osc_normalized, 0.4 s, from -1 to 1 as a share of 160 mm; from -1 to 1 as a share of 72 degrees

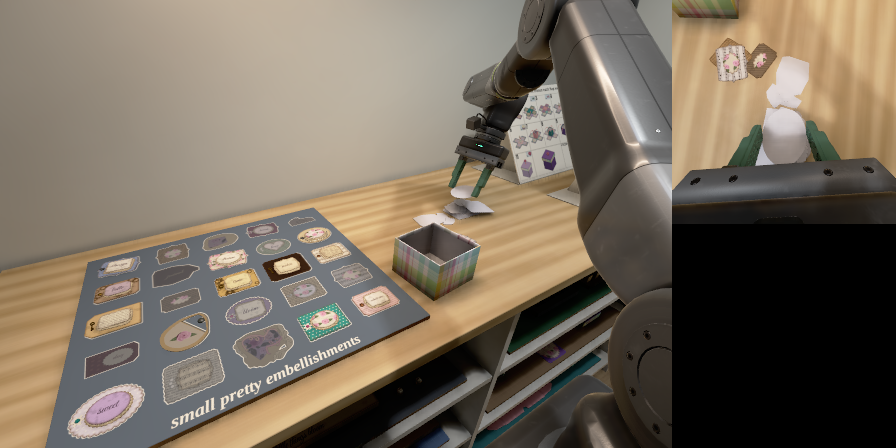R 602 -378 73, -1 41 -91, 98 17 6, 56. Base. Camera 85 276 403, 77 -41 -49, -48 -88 -1

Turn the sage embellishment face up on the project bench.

[0.151, 0.384, 0.053, -0.380, -0.061, 0.017, 0.03, 0.000, 0.000, 0.000]
